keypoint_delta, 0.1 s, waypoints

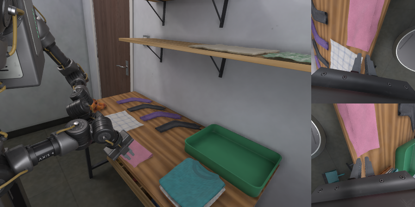R -88 511 563, 39 85 35, 63 -53 56, 12. L -240 511 721, 40 85 35, -63 53 -56, 12. Base. Camera 585, 2 41 91, 100 -5 0

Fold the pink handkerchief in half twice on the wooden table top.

R507500518498502497503497502 L512498500494506493499503501 B500500500
